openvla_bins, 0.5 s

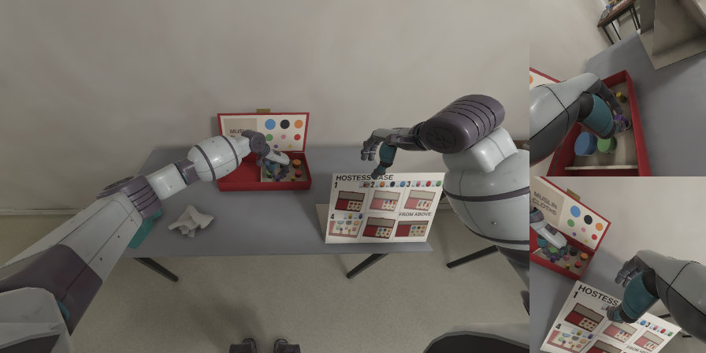R 346 -40 573, 0 65 76, 6 -76 65, 59, tips 21 18 153, 30 98 155, 5 98 155. L 70 -4 886, 0 67 74, -96 22 -19, 10, tips 21 -41 153, 30 -74 154, 5 -69 154. Base. Head 0 48. Camera 732, 0 -67 -74

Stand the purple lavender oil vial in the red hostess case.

128 128 128 128 128 128 128 128 128 128 128 128 128 128 128 128 127 129 130 128 128 128 0 128 128 128 128 128 128 128 128 128 128 128 128 128 128
